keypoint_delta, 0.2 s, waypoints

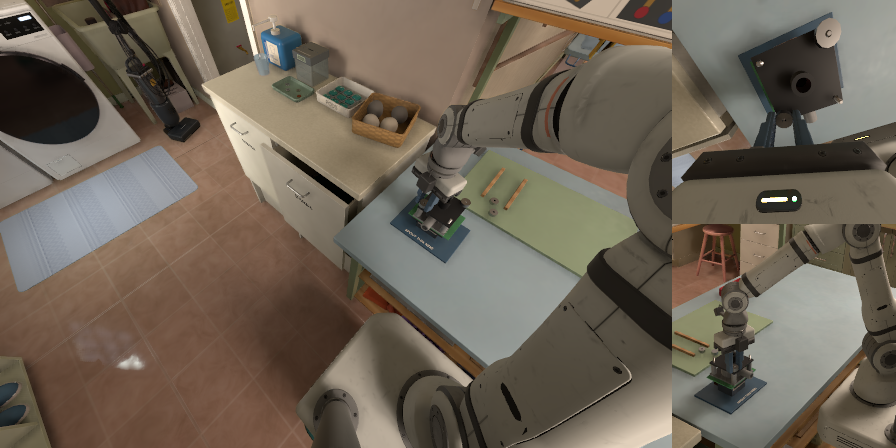R 228 499 378, 0 100 0, 51 0 -86, 23. Base. Camera 626, 0 85 53, 100 0 0

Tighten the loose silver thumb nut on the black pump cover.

R499506500507500497493500503 B500500500
